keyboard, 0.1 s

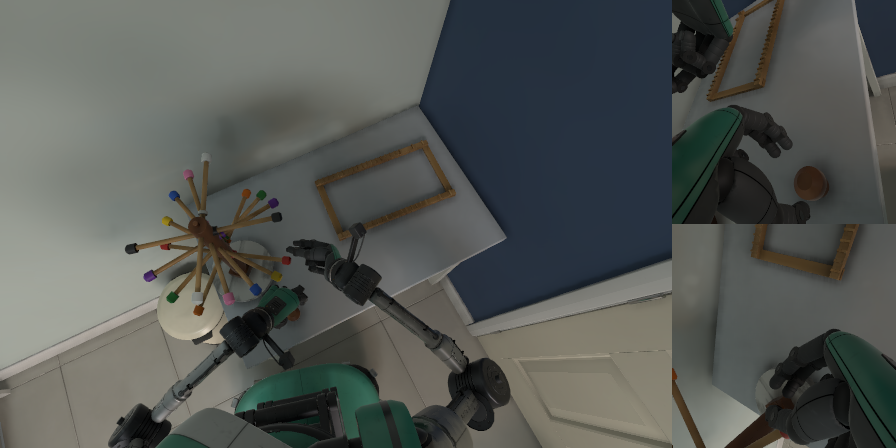R -104 885 259, -94 24 25, 33 83 45, 14, tips 15 32 125, 24 61 126, 6 61 125, -10 40 66, -21 39 59. L -124 1000 130, 0 100 0, -59 0 -81, 54, tips 15 -12 124, 24 -81 125, 6 -81 125, -10 -40 66, -21 -39 60. Base. Camera 1079, -1 94 34, 100 1 0

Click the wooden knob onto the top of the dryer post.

L> f1
